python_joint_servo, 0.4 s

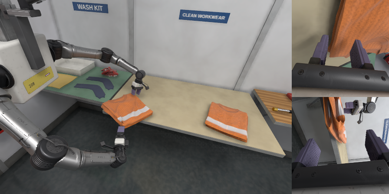R joints 55 22 -100 51 6 66 -42, 537 -53 843, -10 100 0, 0 0 100, 94. L joints 69 47 -92 63 100 -77 -31, 563 390 871, -20 -21 -96, -67 -69 29, 47. Torso joints 399. Base. Camera 703 -648 1555, -4 82 -57, 100 8 5
right.servo_j([0.965, 0.392, -1.751, 0.889, 0.112, 1.155, -0.733])
right.gripper.move(0.094)
left.servo_j([1.208, 0.820, -1.597, 1.101, 1.749, -1.345, -0.548])
left.gripper.move(0.047)
torso.move(0.399)
base.move(0.000, 0.000, 0.000)

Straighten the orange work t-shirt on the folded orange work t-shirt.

left.servo_j([1.274, 0.956, -1.603, 1.353, 1.633, -1.329, -0.392])
left.gripper.move(0.055)
